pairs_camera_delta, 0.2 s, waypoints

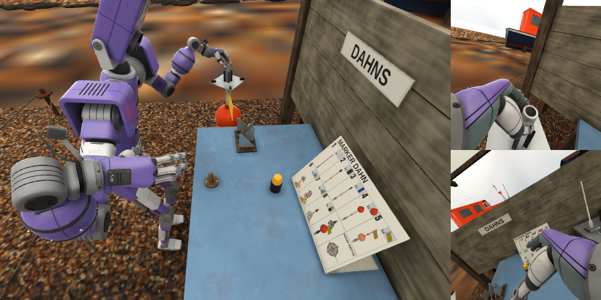R -153 8 516, 24 -27 93, 96 18 -20, 96, tips 15 -12 123, 21 106 124, 4 106 125, -13 107 122. L 12 -507 1313, 62 76 20, -54 60 -59, 24, tips 13 -26 124, 23 -65 125, 4 -64 125, -10 -43 56. Base. Camera 1658, -2 -71 -71

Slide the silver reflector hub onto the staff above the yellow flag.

R: position x=+0 y=+0 z=+0 thumb thumb_x=+0 thumb_y=+0 thumb_z=+0 index index_x=+0 index_y=+0 index_z=+0 ring ring_x=+0 ring_y=+0 ring_z=+0 | L: position x=+0 y=+14 z=+14 grip=-15 thumb thumb_x=+5 thumb_y=-38 thumb_z=-16 index index_x=-2 index_y=+21 index_z=-8 middle middle_x=+2 middle_y=+18 middle_z=-8 ring ring_x=+0 ring_y=+0 ring_z=+0 | base forward=+0 left=+0 turn_left=+0.0
